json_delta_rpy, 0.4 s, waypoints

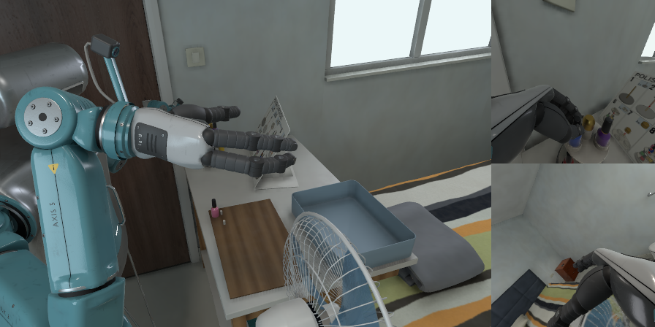R 520 -299 641, 86 48 -18, 48 -87 -6, 96, tips 15 -12 123, 21 106 124, 4 106 125. L 311 771 211, 73 3 -68, 0 -100 -5, 9, tips 15 -34 124, 23 -58 125, 6 -60 125. Base. Camera 507 -663 805, 0 87 -50, 100 -3 -5

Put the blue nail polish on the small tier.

{"right": {"position": {"x": 0.0, "y": -0.1, "z": 0.0}}, "left": {"position": {"x": 0.0, "y": 0.0, "z": -2.0}, "grip": 0.00, "thumb": {"thumb_x": 1.2, "thumb_y": -13.1, "thumb_z": -4.0}, "index": {"index_x": -1.1, "index_y": 6.1, "index_z": -2.2}, "middle": {"middle_x": -0.5, "middle_y": 6.4, "middle_z": -3.0}}}
